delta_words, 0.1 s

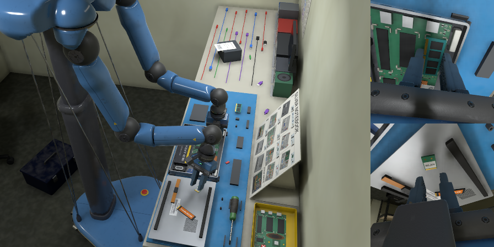R 35 1187 955, -24 93 -29, 77 0 -64, 26. L 131 1218 1263, 0 100 0, 98 0 -20, 29. Base. Camera 1259, -1 67 74, 100 1 0

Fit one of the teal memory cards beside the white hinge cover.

R right 0 L down 1 close 3 B500500500
